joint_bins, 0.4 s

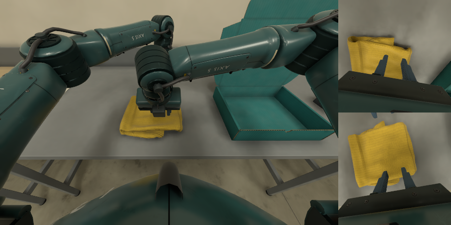R joints 108 11 -94 113 -98 88 101, 395 26 96, 41 0 -91, 1 -100 1, 37. L joints 101 3 -95 49 -76 97 -134, 562 23 98, -7 0 -100, 0 -100 0, 37. Torso joints 289. Base. Head 0 45. Camera 111 -1 380, 71 0 -71, 0 -100 0

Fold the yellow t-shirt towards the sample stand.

127 133 126 132 127 128 126 86 127 121 128 120 127 128 126 85 128 128 128 128 128 128
